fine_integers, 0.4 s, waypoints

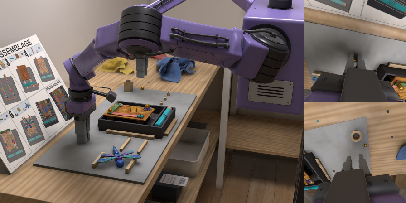R 524 -233 89, 0 0 -100, 1 -100 0, 24. L 555 208 23, 0 0 -100, 2 -100 0, 12. Base. Camera 11 1278 597, 28 -89 -36, -95 -30 1
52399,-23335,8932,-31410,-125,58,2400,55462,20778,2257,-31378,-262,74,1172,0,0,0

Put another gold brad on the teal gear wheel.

54268,-28137,8723,-31474,-104,36,2400,54933,20229,8386,-31383,-264,77,0,1,0,-1
